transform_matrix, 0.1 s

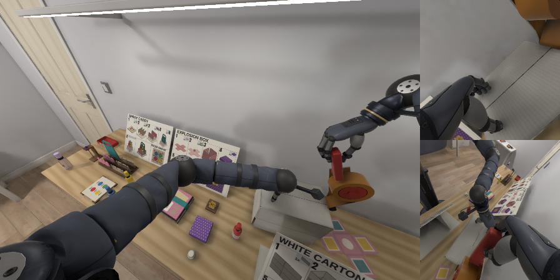R 536 -280 1241, -15 -19 -97, 3 98 -20, 17, tips 11 30 124, 17 62 125, 3 62 125, -12 54 122, -27 57 109. L 536 -161 1007, 0 0 -100, -98 21 0, 75, tips 14 -2 124, 21 -93 125, 4 -90 124, -12 -95 121, -28 -95 107. Base. Camera 130 23 1566, 75 21 -63, 27 -96 0
right matrix: -0.989 0.027 -0.148 0.536 0.055 0.979 -0.194 -0.280 0.139 -0.200 -0.970 1.241; gripper: 0.017; thumb: 0.011 0.030 0.124; index: 0.017 0.062 0.125; middle: 0.003 0.062 0.125; ring: -0.012 0.054 0.122; little: -0.027 0.057 0.109
left matrix: -0.209 -0.978 0.001 0.536 -0.978 0.209 -0.004 -0.161 0.004 -0.002 -1.000 1.007; gripper: 0.075; thumb: 0.014 -0.002 0.124; index: 0.021 -0.093 0.125; middle: 0.004 -0.090 0.124; ring: -0.012 -0.095 0.121; little: -0.028 -0.095 0.107
base: 0.000 0.000 0.000

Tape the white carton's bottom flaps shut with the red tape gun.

right matrix: -0.989 0.027 -0.148 0.538 0.059 0.975 -0.216 -0.257 0.139 -0.223 -0.965 1.238; gripper: 0.002; thumb: 0.017 0.066 0.108; index: 0.020 0.039 0.116; middle: 0.004 0.052 0.121
left matrix: -0.207 -0.978 0.001 0.536 -0.978 0.207 0.000 -0.158 0.000 -0.001 -1.000 0.997; gripper: 0.078; thumb: 0.015 -0.001 0.124; index: 0.021 -0.094 0.125; middle: 0.004 -0.094 0.125; little: -0.028 -0.096 0.107
